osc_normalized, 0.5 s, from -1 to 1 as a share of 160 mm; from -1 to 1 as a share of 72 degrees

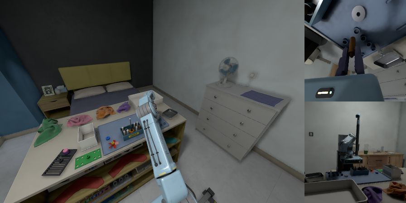R 699 -243 133, 0 0 -100, 86 -51 0, 15. Base. Camera 18 138 729, 74 -44 -50, -51 -86 0

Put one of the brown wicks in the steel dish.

[-0.001, -0.048, -0.123, 0.001, 0.001, -0.003, 0.75, 0.000, 0.000, 0.000]
